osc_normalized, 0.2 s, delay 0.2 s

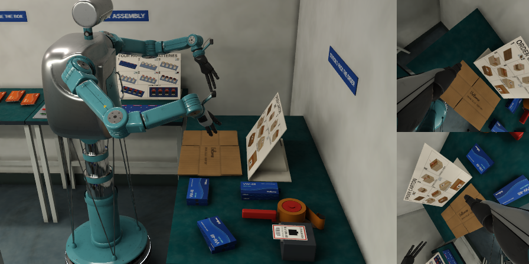R 556 -206 333, 1 100 -5, 31 -5 -95, 29, tips 56 104 74, 27 143 97, 4 153 103. L 559 229 320, 13 -92 -38, -28 -40 87, 30, tips 56 -104 74, 27 -143 97, 4 -153 102. Base. Camera 583 -1880 1066, -3 89 -45, 100 3 -1

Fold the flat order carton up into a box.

[0.000, 0.000, -0.108, 0.000, 0.000, 0.000, 0.40, 0.000, 0.000, 0.000, 0.000, 0.000, 0.000, 0.000, 0.000, 0.000, -0.001, -0.001, -0.108, -0.002, 0.007, 0.001, 0.39, 0.000, 0.000, 0.000, 0.000, 0.000, 0.000, 0.000, 0.000, 0.000, 0.000, 0.000, 0.000]
